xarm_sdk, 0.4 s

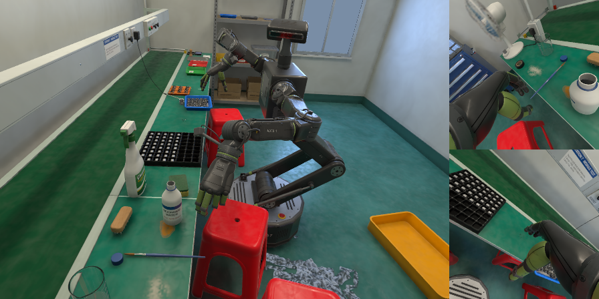R 359 26 209, 0 0 -100, 100 0 0, 96, tips 15 -12 123, 21 106 124, 4 106 125, -13 107 122, -28 104 102. L 367 794 132, 14 4 -99, -33 -94 -9, 29, tips 15 -25 124, 24 -69 125, 7 -69 125, -10 -40 66, -22 -39 60. Camera 357 1353 653, -5 -86 -52, -100 2 6
right.set_servo_cartesian([358.5, 26.4, 208.7, -180.0, 0.0, 90.0])
right.set_gripper_position(850)
right.move_thumb(14.9, -12.0, 123.1)
right.move_index(21.1, 105.6, 124.2)
right.move_middle(3.9, 106.3, 125.3)
right.move_ring(-12.6, 106.7, 121.6)
right.move_little(-28.2, 104.3, 102.2)
left.set_servo_cartesian([367.3, 794.0, 131.6, -174.9, -6.8, -19.8])
left.set_gripper_position(258)
left.move_thumb(15.0, -24.8, 124.4)
left.move_index(23.6, -69.0, 125.2)
left.move_middle(6.8, -68.9, 125.2)
left.move_ring(-10.0, -40.4, 65.9)
left.move_little(-21.6, -39.2, 59.6)

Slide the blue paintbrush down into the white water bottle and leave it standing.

right.set_servo_cartesian([359.1, 26.5, 208.4, -180.0, 0.0, 90.0])
left.set_servo_cartesian([377.5, 849.9, 89.8, -174.0, -7.4, -11.0])
left.set_gripper_position(260)
left.move_thumb(15.1, -24.5, 124.4)
left.move_index(23.8, -69.1, 125.3)
left.move_middle(6.8, -69.1, 125.2)
left.move_ring(-10.1, -40.7, 66.0)
left.move_little(-20.8, -39.5, 59.4)
